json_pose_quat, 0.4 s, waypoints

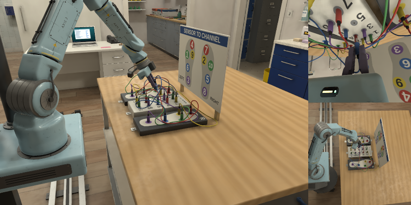R 523 223 123, 42 -25 -87, 51 86 0, 10. Base. Camera 204 -741 480, 29 87 -41, 95 -32 0
{"arm": {"position": [0.523, 0.223, 0.123], "rotation": [0.243, 0.256, 0.933, -0.066], "gripper": 0.010}, "base": [0.000, 0.000, 0.000]}

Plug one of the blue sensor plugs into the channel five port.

{"arm": {"position": [0.523, 0.220, 0.053], "rotation": [0.264, 0.250, 0.929, -0.070], "gripper": 0.000}}
